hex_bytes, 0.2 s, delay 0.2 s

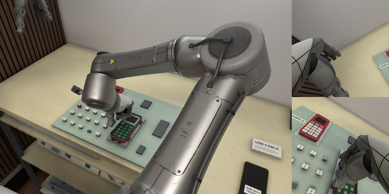R -92 577 550, -13 99 0, 54 7 84, 0, tips 18 39 123, 18 64 125, 7 47 80, -11 43 71. L -350 304 718, 0 100 0, -32 0 -95, 104, tips 9 10 133, 25 -112 135, 7 -113 135, -11 -113 131. Camera 628, 1 65 76, 100 -2 0

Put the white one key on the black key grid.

98F77185D7D082B7DAFFA800800800800800800800800800800800800800800800800800800000800800800800800800800800800800800800
